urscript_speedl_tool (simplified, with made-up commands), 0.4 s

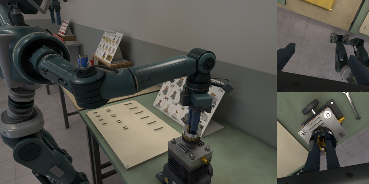R 172 345 527, 1 100 0, 12 0 -99, 13. L -516 93 1309, 0 100 0, 60 0 -80, 110. Base. Camera 605, 0 40 92, 100 0 0

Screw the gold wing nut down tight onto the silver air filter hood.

right: speedl(in_tool([-0.001, 0.000, 0.000, -0.01, -0.01, 1.92]), a=5)
right: rq_move(255)
left: speedl(in_tool([0.000, 0.000, 0.000, 0.00, 0.00, 0.00]), a=5)
left: rq_move(0)
set_base([0.000, 0.000, 0.000])
